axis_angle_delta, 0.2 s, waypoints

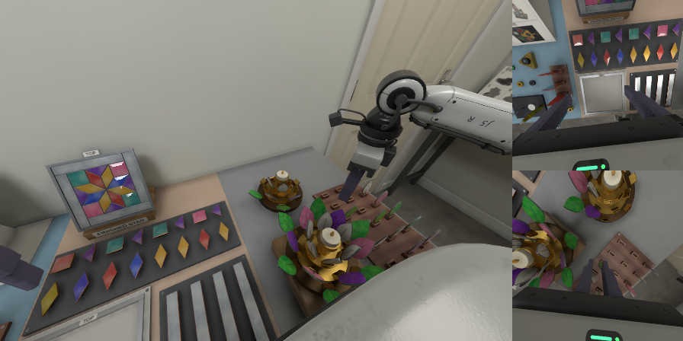R 313 -392 127, 0 0 -100, 49 -87 0, 20. L 350 270 219, 0 0 -100, 0 -100 0, 128. Base. Camera 145 -38 477, 67 -33 -66, -44 -90 0

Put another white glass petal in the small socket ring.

right position: -2.3 -1.2 -0.5; rotation: 0.00 0.00 1.00 22.5
left position: 0.0 0.0 0.0
base: 0.0 0.0 0.0
